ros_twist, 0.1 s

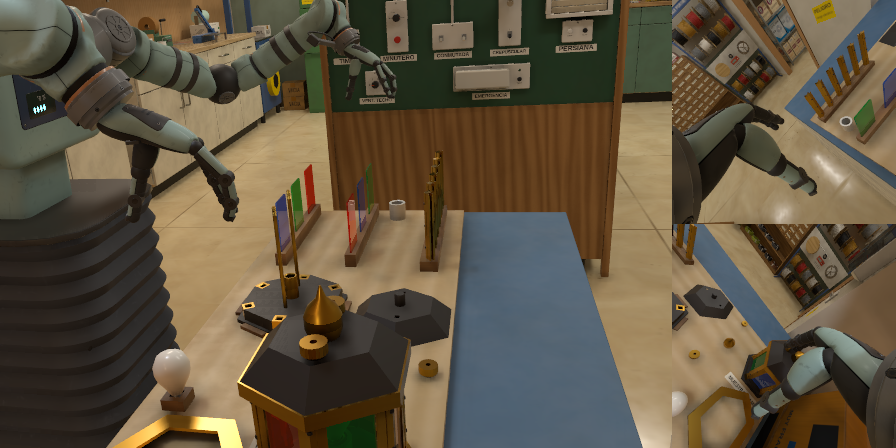R 476 -381 289, 0 0 -100, 99 16 0, 81, tips 13 -10 103, 18 89 104, 3 90 105. L 526 470 251, 2 -13 -99, -97 22 -5, 81, tips 13 10 103, 18 -89 104, 3 -90 105. Base. Camera 772 -941 491, -22 91 -35, 97 21 -8

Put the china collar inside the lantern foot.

right_twist: {linear: {x: 0.000, y: 0.000, z: 0.000}, angular: {x: 0.00, y: 0.00, z: 0.00}}
right_gripper: {position: 0.081}
right_thumb: {thumb_x: 0.000, thumb_y: 0.000, thumb_z: 0.000}
right_index: {index_x: 0.000, index_y: 0.000, index_z: 0.000}
right_middle: {middle_x: 0.000, middle_y: 0.000, middle_z: 0.000}
left_twist: {linear: {x: 0.145, y: -0.257, z: 0.044}, angular: {x: 0.19, y: 0.04, z: -0.89}}
left_gripper: {position: 0.081}
left_thumb: {thumb_x: 0.000, thumb_y: 0.000, thumb_z: 0.000}
left_index: {index_x: 0.000, index_y: 0.000, index_z: 0.000}
left_middle: {middle_x: 0.000, middle_y: 0.000, middle_z: 0.000}
cmd_vel: {linear: {x: 0.000, y: 0.000}, angular: {z: 0.00}}
